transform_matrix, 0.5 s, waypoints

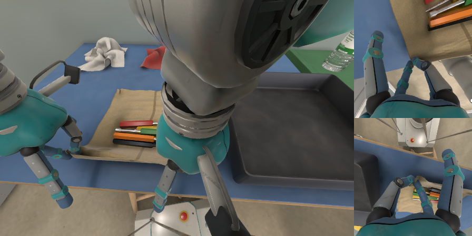R 230 -40 55, 0 0 -100, 68 74 0, 0, tips 0 -5 124, 75 0 122, 0 9 124, -75 0 122. L 280 165 51, -1 0 -100, 27 -96 0, 0, tips 0 6 126, 76 0 122, 0 -7 128, -84 0 118. Base. Head -9 52. Camera 151 -11 279, 61 -9 -79, -15 -99 0
right matrix: -0.736 0.677 0.001 0.230 0.677 0.736 -0.001 -0.040 -0.002 0.000 -1.000 0.055; gripper: 0.000; thumb: 0.000 -0.005 0.124; index: 0.075 0.000 0.122; middle: 0.000 0.009 0.124; ring: -0.075 0.000 0.122
left matrix: 0.963 0.270 -0.010 0.280 0.270 -0.963 0.001 0.165 -0.010 -0.003 -1.000 0.051; gripper: 0.000; thumb: 0.000 0.006 0.126; index: 0.076 0.000 0.122; middle: 0.000 -0.007 0.128; ring: -0.084 0.000 0.118
base: 0.000 0.000 0.000
head: -0.150 0.902

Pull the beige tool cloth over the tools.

right matrix: -0.792 0.611 -0.004 0.276 0.611 0.792 -0.007 -0.050 -0.001 -0.008 -1.000 0.075; thumb: 0.000 0.011 0.114; middle: 0.000 -0.014 0.109; ring: -0.076 0.000 0.122
left matrix: 0.970 0.241 -0.009 0.320 0.241 -0.970 -0.003 0.158 -0.009 0.001 -1.000 0.068; thumb: 0.000 -0.015 0.113; middle: 0.000 0.023 0.109
